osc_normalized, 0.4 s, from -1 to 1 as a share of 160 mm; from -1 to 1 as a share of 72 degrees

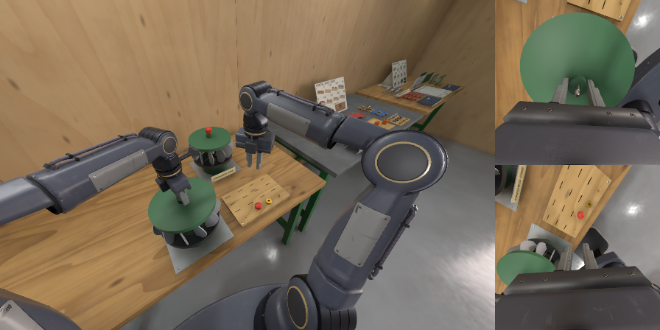R 442 -199 299, 0 0 -100, -64 -77 0, 20. L 452 57 218, 0 -1 -100, -91 -41 0, 35. Base. Camera 52 -30 672, 70 -26 -66, -35 -94 0

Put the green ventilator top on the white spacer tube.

[0.000, 0.000, 0.000, 0.000, 0.000, 0.000, 0.63, -0.001, 0.000, 0.000, 0.000, -0.001, -0.003, -0.02, 0.000, 0.000, 0.000]
